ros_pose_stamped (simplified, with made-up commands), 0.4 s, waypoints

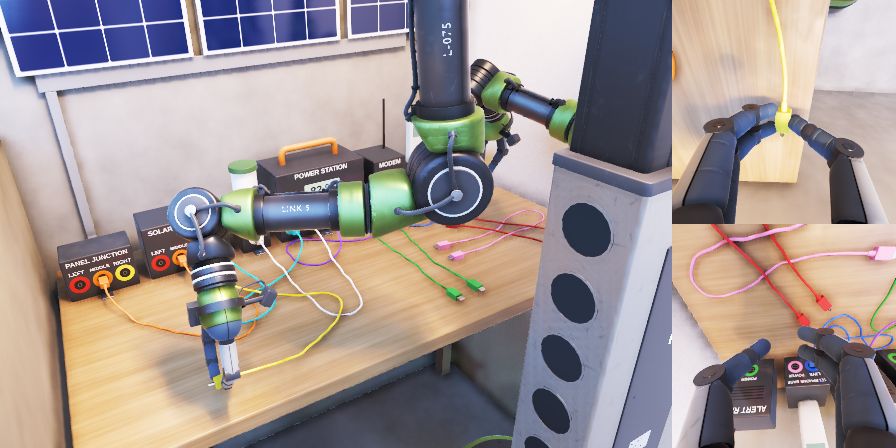R 420 -234 131, 17 0 -99, 0 100 0, 29, tips 0 -24 145, 12 23 146, -12 23 147. L 151 495 53, 0 7 -100, -100 4 0, 10, tips 0 12 143, 12 -15 146, -12 -14 147. Base. Camera -448 605 584, 80 -41 -45, -47 -88 -4
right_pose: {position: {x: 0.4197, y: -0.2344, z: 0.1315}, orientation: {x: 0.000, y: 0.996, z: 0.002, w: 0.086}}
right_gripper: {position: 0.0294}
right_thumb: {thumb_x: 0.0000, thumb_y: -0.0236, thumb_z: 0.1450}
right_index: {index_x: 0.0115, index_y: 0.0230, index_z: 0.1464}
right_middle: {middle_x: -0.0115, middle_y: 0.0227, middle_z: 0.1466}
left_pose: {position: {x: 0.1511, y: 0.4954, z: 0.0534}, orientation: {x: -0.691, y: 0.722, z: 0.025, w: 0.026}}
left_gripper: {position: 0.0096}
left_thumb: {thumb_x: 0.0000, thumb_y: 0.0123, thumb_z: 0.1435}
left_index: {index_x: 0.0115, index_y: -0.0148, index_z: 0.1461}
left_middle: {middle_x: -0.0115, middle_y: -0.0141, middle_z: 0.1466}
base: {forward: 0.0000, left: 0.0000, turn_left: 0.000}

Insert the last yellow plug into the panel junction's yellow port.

right_pose: {position: {x: 0.4197, y: -0.2344, z: 0.1314}, orientation: {x: 0.000, y: 0.996, z: 0.002, w: 0.087}}
right_gripper: {position: 0.0293}
right_thumb: {thumb_x: 0.0000, thumb_y: -0.0237, thumb_z: 0.1450}
right_index: {index_x: 0.0115, index_y: 0.0231, index_z: 0.1463}
right_middle: {middle_x: -0.0115, middle_y: 0.0224, middle_z: 0.1465}
left_pose: {position: {x: 0.2960, y: 0.5321, z: 0.0752}, orientation: {x: -0.563, y: 0.826, z: 0.011, w: 0.035}}
left_gripper: {position: 0.0000}
left_thumb: {thumb_x: 0.0000, thumb_y: -0.0237, thumb_z: 0.1195}
left_index: {index_x: 0.0115, index_y: 0.0202, index_z: 0.1261}
left_middle: {middle_x: -0.0115, middle_y: 0.0219, middle_z: 0.1256}
base: {forward: 0.0001, left: 0.0000, turn_left: 0.000}
